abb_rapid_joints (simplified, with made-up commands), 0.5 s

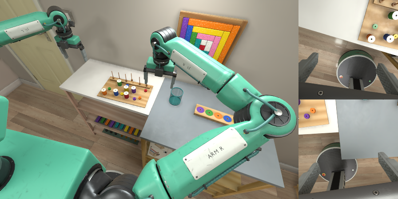R joints 116 51 -97 107 -71 98 -124, 537 -255 307, 0 0 -100, 0 -100 0, 110. L joints 111 40 -97 87 -75 97 -133, 638 238 295, 0 0 -100, 0 -100 0, 110. Torso joints 636. Base. Camera 74 -307 753, 62 13 -77, 22 -97 2
T_ROB_R: MoveAbsJ [115.6,50.9,-96.7,106.7,-70.8,98.0,-123.8], v10, fine, tool0;
T_ROB_R: g_MoveTo 110.0;
T_ROB_L: MoveAbsJ [110.6,40.3,-97.0,87.3,-74.7,97.1,-133.0], v10, fine, tool0;
T_ROB_L: g_MoveTo 110.0;
Set_torso [635.9];
Set_base [0.0,0.0,0.0];

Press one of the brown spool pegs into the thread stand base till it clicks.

T_ROB_R: MoveAbsJ [115.6,51.0,-96.6,106.9,-70.8,98.0,-123.7], v400, fine, tool0;
T_ROB_L: MoveAbsJ [110.6,40.3,-96.9,87.5,-74.7,97.1,-132.9], v400, fine, tool0;
Set_base [25.9,-20.8,15.6];
